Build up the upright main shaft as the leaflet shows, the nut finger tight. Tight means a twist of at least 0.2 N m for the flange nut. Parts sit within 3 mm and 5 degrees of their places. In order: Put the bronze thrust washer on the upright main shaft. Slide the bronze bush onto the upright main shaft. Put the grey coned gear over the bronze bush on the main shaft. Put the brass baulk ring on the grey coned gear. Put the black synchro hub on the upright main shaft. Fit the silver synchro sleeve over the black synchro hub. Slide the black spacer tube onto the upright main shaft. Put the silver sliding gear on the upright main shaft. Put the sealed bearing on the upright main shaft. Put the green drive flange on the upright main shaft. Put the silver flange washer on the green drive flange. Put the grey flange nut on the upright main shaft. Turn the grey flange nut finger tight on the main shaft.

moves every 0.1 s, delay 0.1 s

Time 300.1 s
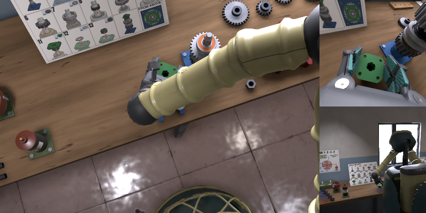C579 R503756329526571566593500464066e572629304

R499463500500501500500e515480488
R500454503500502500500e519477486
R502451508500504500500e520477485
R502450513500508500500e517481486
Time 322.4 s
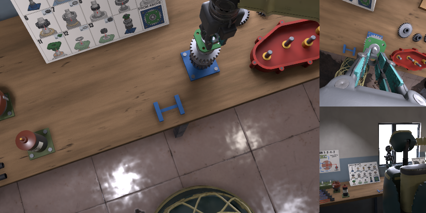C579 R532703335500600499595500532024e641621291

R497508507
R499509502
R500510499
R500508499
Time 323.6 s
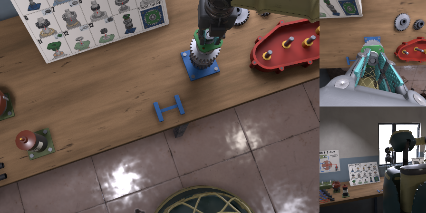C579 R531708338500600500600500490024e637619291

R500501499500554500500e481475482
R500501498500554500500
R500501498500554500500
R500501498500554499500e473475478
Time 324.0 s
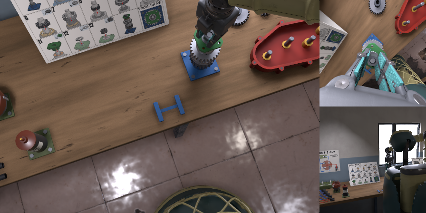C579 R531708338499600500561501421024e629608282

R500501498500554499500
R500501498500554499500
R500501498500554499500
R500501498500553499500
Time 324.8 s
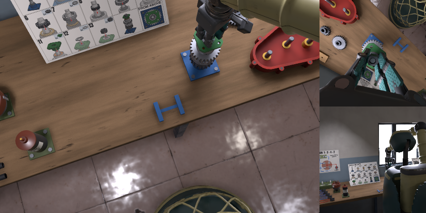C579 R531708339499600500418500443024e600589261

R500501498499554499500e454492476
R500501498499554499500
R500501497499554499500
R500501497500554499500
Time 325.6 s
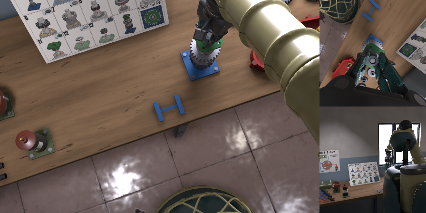C579 R531709339499600501448499585024e560586241

R500500498499530498500e495502498
R501500498499517499500
hold
hold
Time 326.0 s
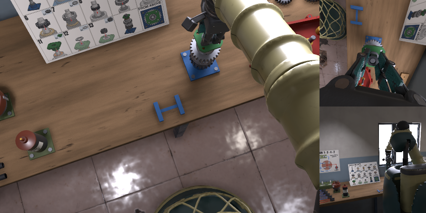C579 R531709339500600501483499599024e553588238

R500499499500500500500
hold
hold
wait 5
R500499500500500500514
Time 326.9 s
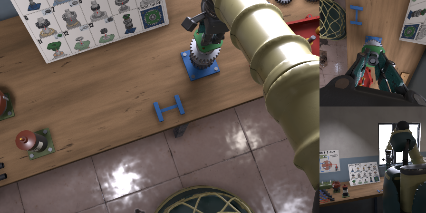C579 R531709339500600501483499599024e553588238

hold
hold
hold
hold
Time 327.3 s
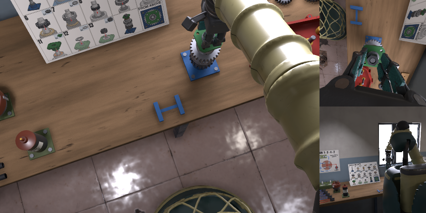C579 R531708339500600501483499599038e553588238

R500501499499493500500e515497507
R500501498499482500500e533493514
R502501499500469500500
R501500499500456500500e545495519
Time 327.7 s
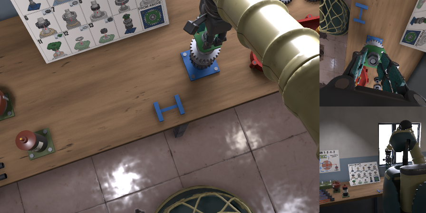C579 R531709338500600500465500594038e560586241

R499500499500449500500
R500500500499447501500
R500500500499447501500
R499500500500448500500
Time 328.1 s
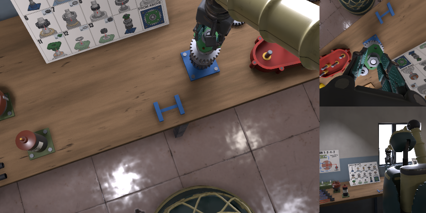C579 R531709338500600500409500542038e580585250

R499500500500448500500e545509525
R500499500500448500500
R501500500499448501500
R499500499499448501500
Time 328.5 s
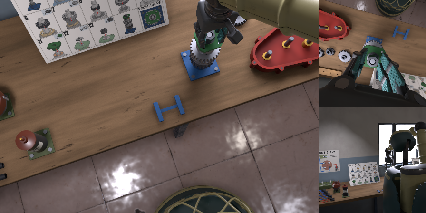C579 R531709338500600500407500464038e599589261

R499500500500448500500e539520527
R500500500500448500500
R500500500499447500500
R499500500500447500500
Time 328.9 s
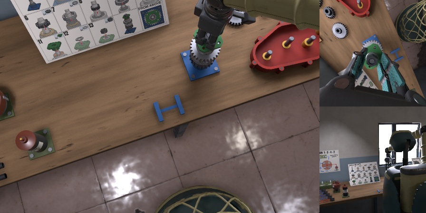C579 R531709338500600500461500408038e616597272

R499500500500448501500e529526524
R500500500499448500500
R500500500499448500500
R499500500500448500500e521527520
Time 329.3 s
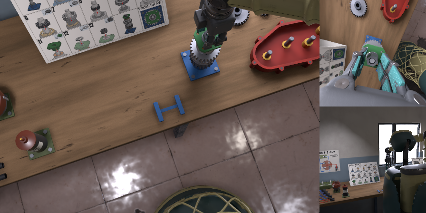C579 R531709338500600500539500408038e629608283

R499500499500447500500
R500501500499447500500
R500500500499448500500
R499500500500448500500e515525516
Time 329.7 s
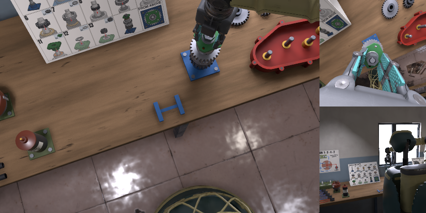C579 R531709338501600500594499465038e637619291

R500500499500448500500
R500501500499448500500
R499500500499454500500
R499500500500465500500e507515509
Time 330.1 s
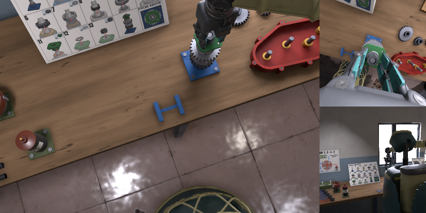C579 R531709338500600500591500541038e642629297

R500500499500479500500
hold
hold
R499499500500500500461
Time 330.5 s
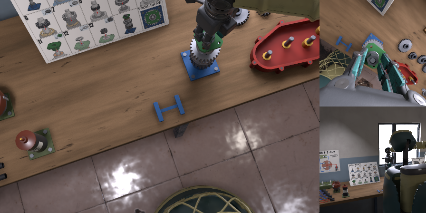C579 R531709338500600500577500564038e644633299

hold
hold
hold
hold
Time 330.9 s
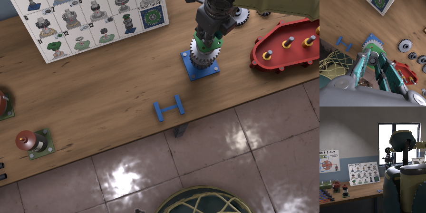C579 R531709338500600500577500564025e643633299

R500500499500507500500
R500500499500517500500
R500500499500531500500
R500500499500543500500e494485491
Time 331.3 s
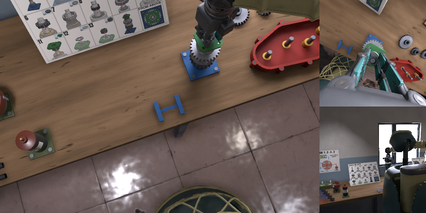C579 R531709338500600500587500549024e643631298

R500500499500550500500
R500500499500552500500
R500500499500552500500e488478486
R500500499500552500500
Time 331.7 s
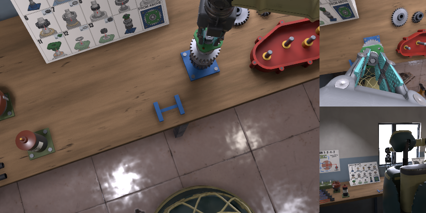C579 R531709338500600500597500476024e639623293

R500501499500552499500e485477484
R500501499501552499500
R500501499501552499500
R500501499500552499500e479475481
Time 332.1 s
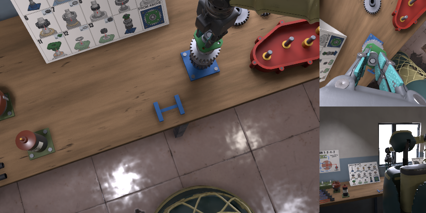C579 R531709338499600500552500414024e633613287

R500501498500552499500
R500501498500551499500
R500501498500552499500e471476477
R500501498500552499500
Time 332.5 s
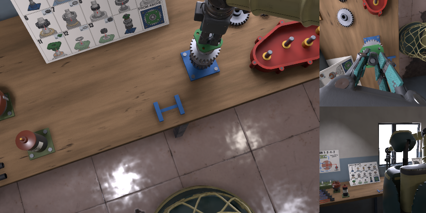C579 R531709339499600500476500403024e623602278

R500501498500552499500
R500501498500552499500
R500501498500552499500e462482476
R500501498499552499500
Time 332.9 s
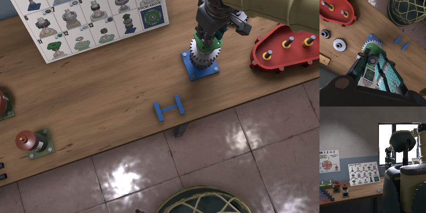C579 R531709339499600501414500449024e609593267

R500501498499552499500
R500501498500552499500
R500501498500551499500
R500501497500551499500e454494476
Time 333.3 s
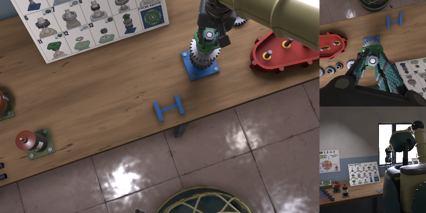C579 R531709339499600500403499524024e591587256

R500501497500552499500
R500501497499552499500
R500501497499552498500e451503479
R501501497499552498500
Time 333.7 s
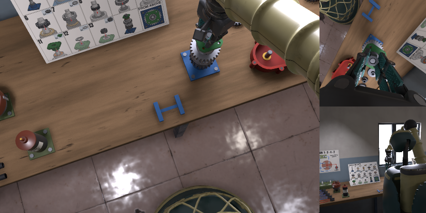C579 R531709339499600501449499586024e572585246

R501501497499550499500
R501501498499547499500e458509485
R500501498499546498500e475507492
R500501498499545498500e489503497
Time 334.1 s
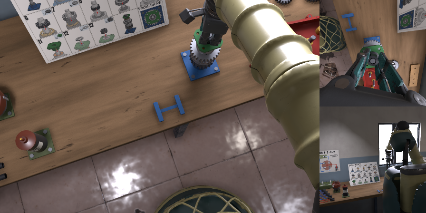C579 R531709339499600501520499598024e553588238

R501501498499543499500e496501499
R501501498499537500500e497501499
R501501498499528500500e500500500
R501501498499516499500e502499501
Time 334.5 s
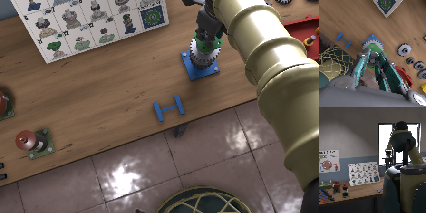C579 R531709339500600501572500570024e550589237

hold
hold
hold
R500500500500500500500
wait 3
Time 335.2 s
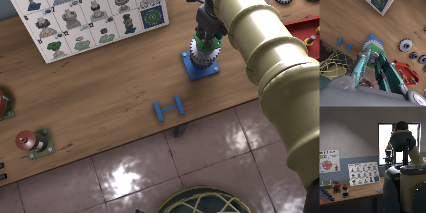C579 R531709339500600501578500563024e551588238

R500500499500500500515
hold
R500499500
hold
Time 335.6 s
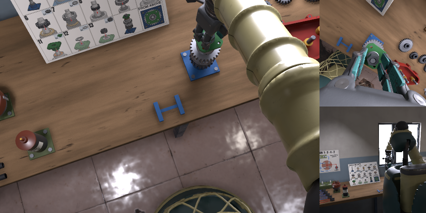C579 R531709339500600501578500563039e551588238

R500500500500496500500
R500501498499485500500
R500501498499472500500
R501501499500459500500e537492515
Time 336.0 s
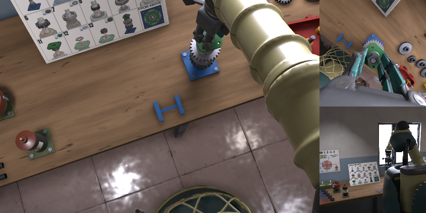C579 R531709338500600500567500574039e553588239

R501500500500451500500
R500499500500448501500
R499500500500448501500e549499523
R499500500500448500500
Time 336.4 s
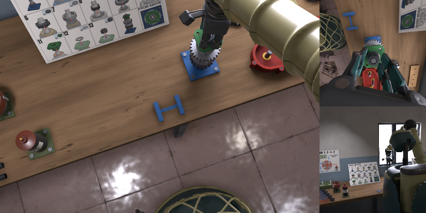C579 R531709338500600500499500600039e571585246

R500500500499448500500e547505525
R500500500499447500500
R500500500500448501500
R500500499500448501500e544513526
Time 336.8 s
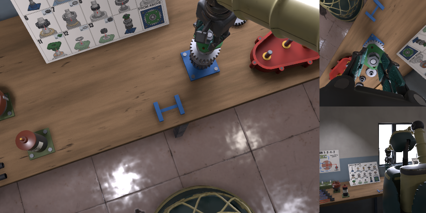C579 R531709338500600500427500568039e591587257

R499499499500448500500
R500500501500448500500e540519527
R499500500499447500500
R500500500499448500500
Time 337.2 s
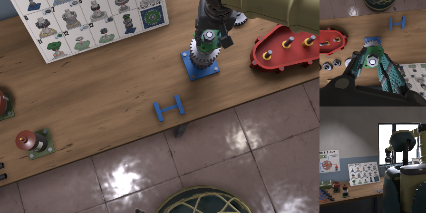C579 R531709338500600500400500495039e609593268

R500500500500448500500e533524525
R499500500500448500500
R500500500499448500500
R500500500499448500500e526526523
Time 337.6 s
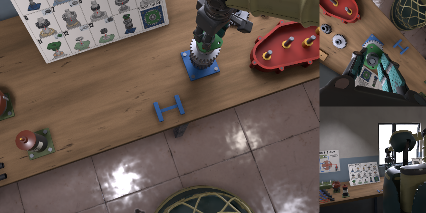C579 R531709338500600500434501425039e624603278

R499500500500447501500
R500501500500447501500
R500500499499448500500e518526518
R499500499499448500500
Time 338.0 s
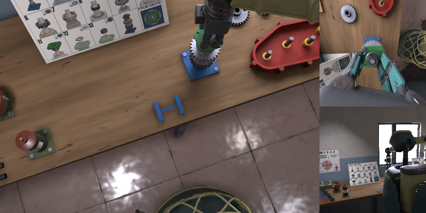C579 R531709338500600500509500400039e634614287

R499500500500448500500e514525517
R499500500500448500500
R500500500500451500500
R500500500500462500500e507517509
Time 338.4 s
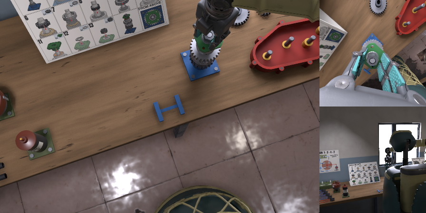C579 R531709338500600500577500436039e640625295

R500500499500475500500
R500500500500488500500
hold
hold
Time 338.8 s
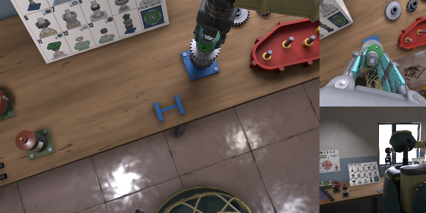C579 R531709338500600500593500464039e643630297

R499500499500500500460
hold
hold
hold
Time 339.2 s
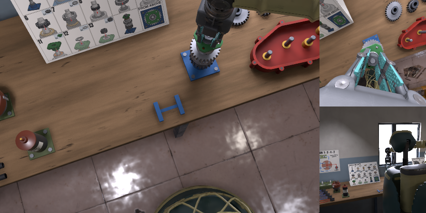C579 R531709338500600500593500464025e642630297

R500500499500501500500
R500500499500510500500
R500500499500521500500
R500500499500534500500e494487493
R500500499500546500500
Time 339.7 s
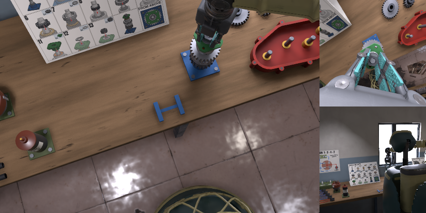C579 R531709338500600500587500450024e642628296

R500500499500552500500e489479487
R500500499500554500500
R500500499500554500500
R500500499500553499500e482475483
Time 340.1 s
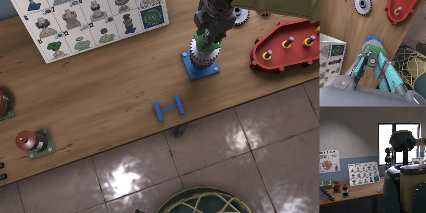C579 R531709338499600500530500405024e637619291

R500500499500553499500
R500500498500554500500e479475480
R500500498500554499500
R500500498500553499500e473475478
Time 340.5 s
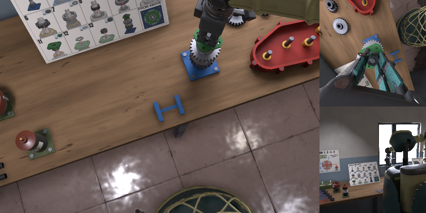C579 R531709338499600500452500412024e629608283

R500500498500553499500
R500500498500554499500
R500500498500554499500e465477475
R500500498500553499500
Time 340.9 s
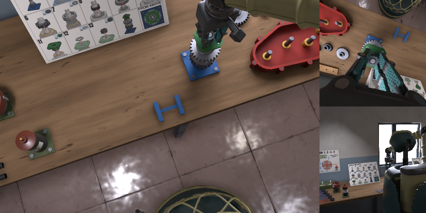C579 R531709339499600500403499475024e616597272

R500500498499553499500
R500500498500553499500e458483474
R500500498500554499500
R500500498500554499500
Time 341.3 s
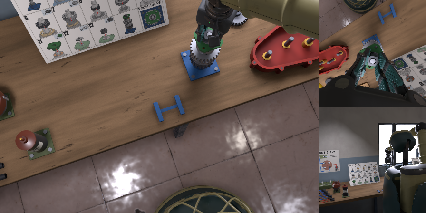C579 R531709339499600500415499552024e600589262

R500500498500553498500e453491475
R500500497499553498500
R501500498499553499500
R501500497499554499500
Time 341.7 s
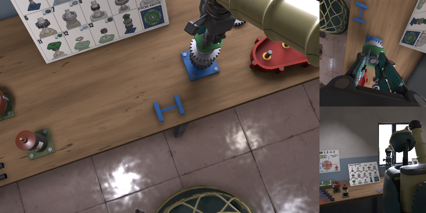C579 R531709339499600500479499598024e581585251

R501500497499554498500e449503477
R501500497499553498500
R501500498499544498500
R500500498499533498500
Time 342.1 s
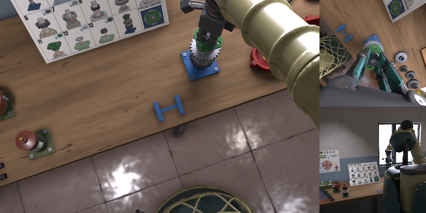C579 R531709339499600500556500583024e560586241

R501500498500519499500e481504493
R501500498500507499500
hold
hold
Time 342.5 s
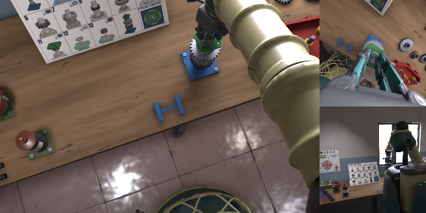C579 R531709339499600500579500561024e551588238

R500500499500500500500
hold
hold
hold
R500500500
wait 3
R500500500500500500514
hold
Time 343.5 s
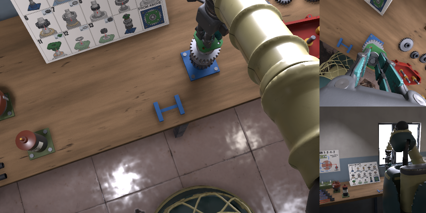C579 R531709339499600500580500561024e551588238

hold
hold
R500499499500499500500
R500500498500490499500
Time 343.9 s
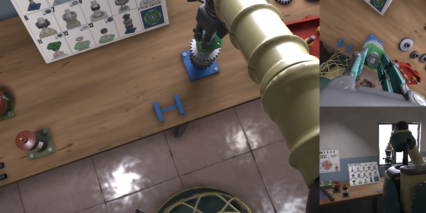C579 R531709339499600500580500561038e551588238

R500500498500478499500
R500500499499464500500
R501500500499453500500e545492519
R501500500500448501500
